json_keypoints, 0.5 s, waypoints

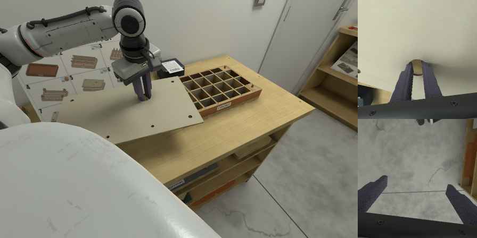R 335 -367 161, 0 0 -100, 53 85 0, 128. L 376 426 128, 12 18 -98, -99 3 -11, 19. Base. Head 41 46. Camera 131 53 466, 52 46 -72, 66 -75 0
{"right": {"points": [334.6, -367.5, 281.2, 295.5, -430.0, 161.0, 374.4, -304.8, 161.4]}, "left": {"points": [361.8, 403.7, 245.6, 356.6, 426.1, 126.2, 395.1, 425.1, 130.6]}, "base": [0.0, 0.0, 0.000], "head": [0.722, 0.803]}

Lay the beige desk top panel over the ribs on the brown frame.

{"right": {"points": [334.4, -367.8, 281.2, 295.3, -430.2, 161.0, 374.2, -305.0, 161.4]}, "left": {"points": [362.4, 403.3, 247.0, 349.6, 426.0, 127.0, 401.3, 424.7, 132.5]}, "base": [0.0, 0.0, -0.059]}
